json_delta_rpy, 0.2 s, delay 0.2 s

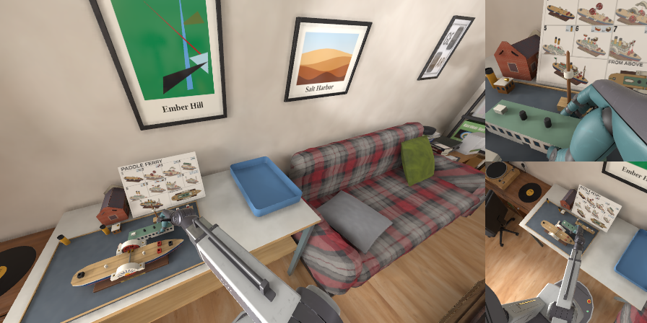R 624 387 62, -5 63 -77, 100 7 0, 44, tips 15 16 122, 21 74 123, 4 75 123, -12 74 119, -28 91 103. Base. Camera 37 144 811, 77 -26 -58, -32 -95 0

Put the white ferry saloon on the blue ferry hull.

{"arm": {"position": {"x": 0.0, "y": -22.5, "z": 42.2}, "rotation": {"roll": -0.2, "pitch": 0.0, "yaw": -4.7}, "grip": 0.31}}
